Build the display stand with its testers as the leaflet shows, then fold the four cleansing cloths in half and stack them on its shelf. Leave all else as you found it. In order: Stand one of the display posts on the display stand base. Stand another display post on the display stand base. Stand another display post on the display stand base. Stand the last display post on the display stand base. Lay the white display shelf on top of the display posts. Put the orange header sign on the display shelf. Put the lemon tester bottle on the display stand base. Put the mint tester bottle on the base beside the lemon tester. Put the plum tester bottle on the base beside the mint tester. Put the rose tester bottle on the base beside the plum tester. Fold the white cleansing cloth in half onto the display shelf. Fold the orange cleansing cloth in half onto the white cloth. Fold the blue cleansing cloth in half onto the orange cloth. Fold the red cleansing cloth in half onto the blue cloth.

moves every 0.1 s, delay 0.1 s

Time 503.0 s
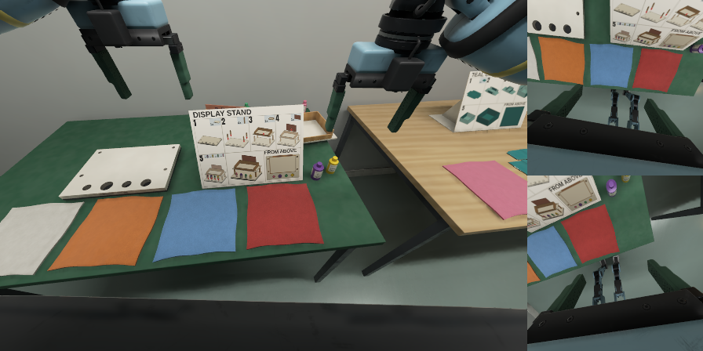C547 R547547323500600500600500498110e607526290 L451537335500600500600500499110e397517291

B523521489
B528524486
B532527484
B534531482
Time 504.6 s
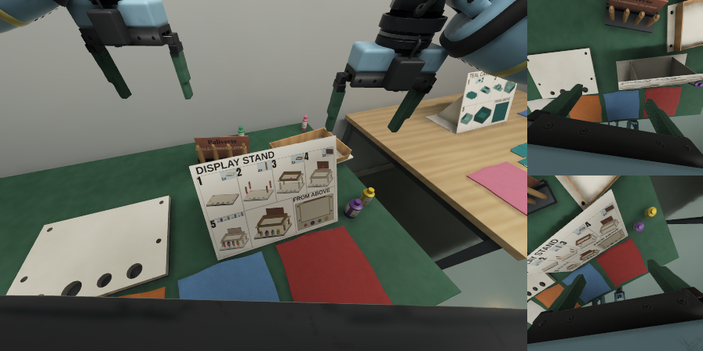C548 R547547323500600500600500498110e608526289 L451537335501600499600499499110e398516290

B518516491
B513512493
B507507496
hold
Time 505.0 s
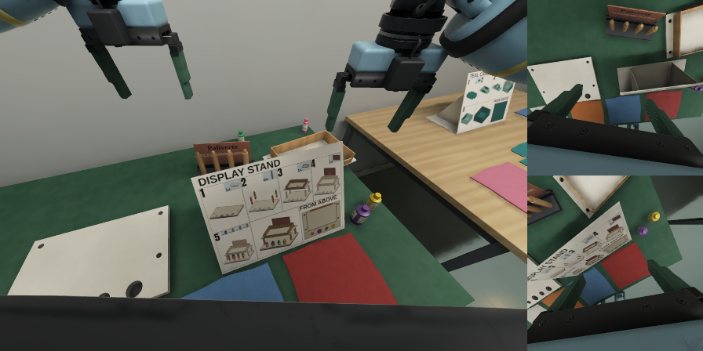C548 R547547323500600500600500498110e608526289 L451537335501600499600499499110e398516290

hold
hold
hold
hold
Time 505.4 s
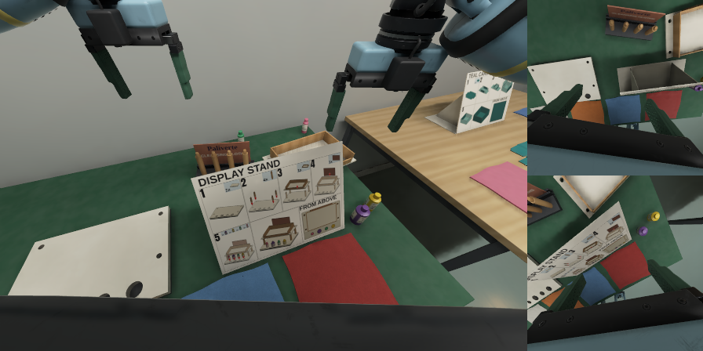C548 R547547323500600500600500498110e607526289 L451537335501600500600499499110e397516290

hold
R500500500
hold
hold
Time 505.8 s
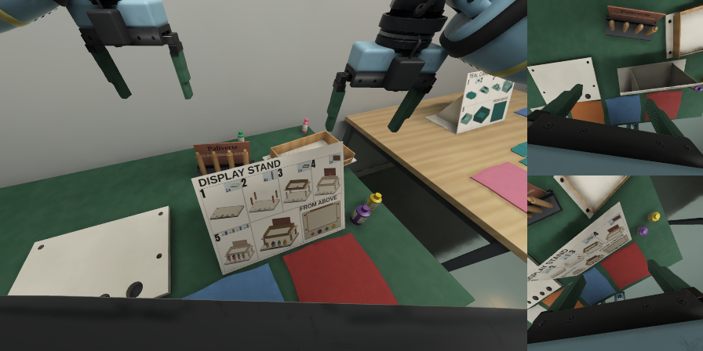C548 R547547323500600500600500498110e607526289 L451537335501600500600499499110e397516290

hold
L498508506500500500495e499499500
L497516512500499500484e498499499
L495525519500498500500e498496498
L493532524500498500489e499495498
